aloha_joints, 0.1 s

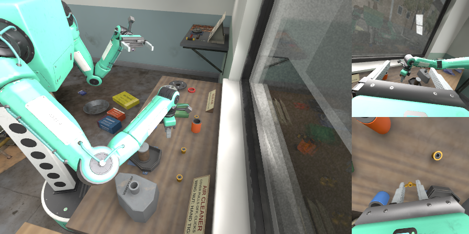R joints 42 31 -58 98 -128 97 49, 547 -158 799, -1 0 -100, 8 -100 0, 31. L joints 5 17 1 140 -103 67 -20, 449 105 1117, 44 -90 -7, -89 -44 14, 110. Torso joints 673. Camera 478 -768 1414, 13 75 -64, 99 -15 2
[0.088, 0.299, 0.012, 2.437, -1.806, 1.167, -0.342, 1.00, 0.736, 0.546, -1.021, 1.711, -2.241, 1.690, 0.848, 0.28, 0.673]

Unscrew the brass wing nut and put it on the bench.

[0.088, 0.299, 0.012, 2.438, -1.806, 1.167, -0.342, 1.00, 0.732, 0.493, -1.035, 1.617, -2.286, 1.643, 0.877, 0.23, 0.673]
